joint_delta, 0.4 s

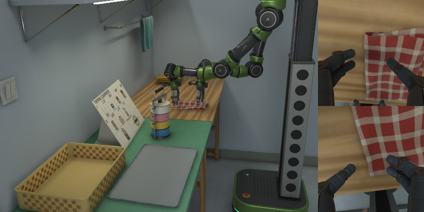R joints -23 5 99 34 -81 117, 485 11 60, 7 0 -100, -7 -100 0, 55, tips 0 -37 146, 12 36 147, -12 35 147. L joints -13 35 55 40 -85 103, 637 19 59, -8 0 -100, 0 -100 0, 57, tips 0 37 146, 12 -36 147, -12 -36 147. Torso joints 666. Base. Camera 176 2124 787, 25 -91 -33, -97 -26 -4

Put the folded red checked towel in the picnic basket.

R517485460514540452501t500501500i500500500m500500500 L493519408507560456501t500500500i500500500m500500500 B500500500
